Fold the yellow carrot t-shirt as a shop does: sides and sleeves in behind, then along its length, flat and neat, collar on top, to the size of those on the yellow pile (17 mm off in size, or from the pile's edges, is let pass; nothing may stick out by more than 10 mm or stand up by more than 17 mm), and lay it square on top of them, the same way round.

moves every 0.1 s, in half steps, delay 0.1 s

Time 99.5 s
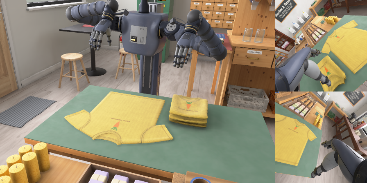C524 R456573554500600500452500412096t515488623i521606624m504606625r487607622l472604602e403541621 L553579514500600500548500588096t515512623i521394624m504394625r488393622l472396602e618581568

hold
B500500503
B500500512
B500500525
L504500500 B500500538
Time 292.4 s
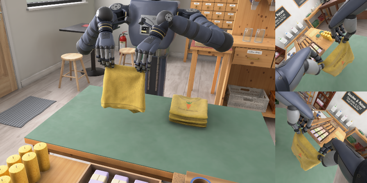C524 R473575487509599495505495400001t517544622i520560626m503559625r487553622l472555609e429577565 L504575477490599501561505579001t515456622i516440625m505441626r487448622l472446609e599553514

R504476513 L504476513
R506478513502500500500 L504478513502500498500
R504482513 L504482513
R501488508 L501488508
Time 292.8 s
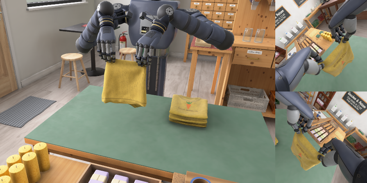C524 R474570490509600496505496400001t517544622i520560626m503559625r487553622l472555609e429574563 L505570480491600502561504579001t515456622i516440625m505441626r487448622l472446609e599551513

R500496504
hold
hold
hold
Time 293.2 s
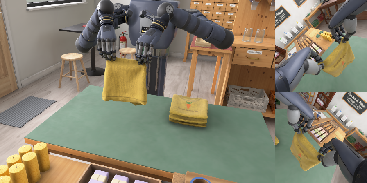C524 R474569491509600497505496400001t517544622i520560626m503559625r487553622l472555609e429574563 L505569481491600503561503579001t515456622i516440625m505441626r487448622l472446609e599550513

hold
hold
hold
hold
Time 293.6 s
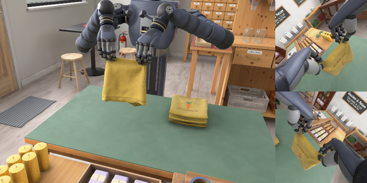C524 R474569491509600497505496400001t517544622i520560626m503559625r487553622l472555609e429574563 L505569481491600503561503579001t515456622i516440625m505441626r487448622l472446609e599550513

hold
hold
R503498508 L505500509
R506496517 L508498515e510490501
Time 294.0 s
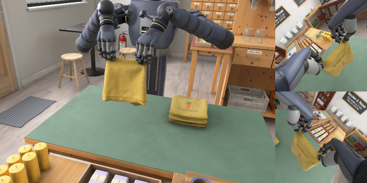C524 R474569491509600497505496400001t517544622i520560626m503559625r487553622l472555609e429574563 L505569481491600503561503579001t515456622i516440625m505441626r487448622l472446609e599550513

R511496524502500500500 L511496524e518494504
R514494530 L514494532
R517494538502500500500 L519494541502500498500
R520494547e487496504 L520494547
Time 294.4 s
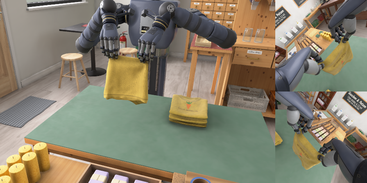C524 R477568496509600497505497400001t517544622i520560626m503559625r487553622l472555609e429574564 L508568486491600503561503580001t515456622i516440625m505441626r487448622l472446609e602549514

R522492553502500500500e471478506 L522492551502500498500
R523492555504500500500e467468506 L525490556
R524492553e473468505 L524492553502500498500
R524492551e477470503 L522494549
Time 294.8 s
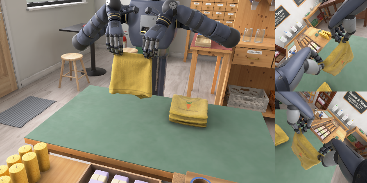C524 R482567508508600499505498400001t517544622i520560626m503559625r487553622l472555609e424571565 L513566498492600504560502580001t515456622i516440625m505441626r487448622l472446609e607549515

R519494543502500500500e482470502 L519494541
R514494534e482468502 L516494532502500498500
R511496526504500499500e484472502 L511496526
R508498517e490480501 L508498519
